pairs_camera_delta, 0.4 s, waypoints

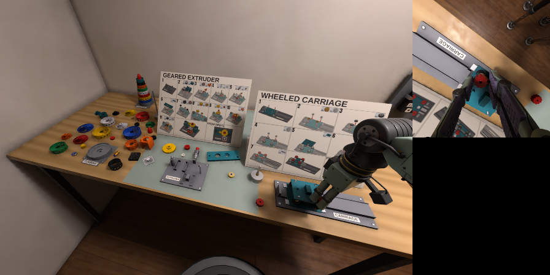R 352 181 479, 0 75 66, -93 23 -27, 30. Base. Camera 522, 0 -76 -65

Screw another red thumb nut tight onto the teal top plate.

position x=-2 y=-14 z=-11 rotation rx=+0.0 ry=-1.0 rz=-1.0 grip=+6 | base forward=+0 left=+0 turn_left=+0.0
